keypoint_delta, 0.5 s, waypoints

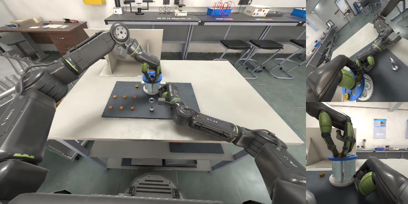R 41 399 451, -52 57 64, 35 -54 77, 0, tips 21 44 81, 17 50 125, 6 43 74, -10 41 66, -22 39 60. L -3 310 435, 8 100 0, -100 8 -4, 8, tips 15 -33 124, 26 -56 126, 6 -57 125, -10 -42 56, -22 -42 51. Base. Head 2 48. Camera 1275, 0 74 67, 100 0 0

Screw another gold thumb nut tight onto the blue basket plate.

R500505502499505495502500503t500500500i499503500m500500500r500499501l500500501 L500501500486502499517499504t500505500i499490499m500491500r500502506l500502505 B500500500
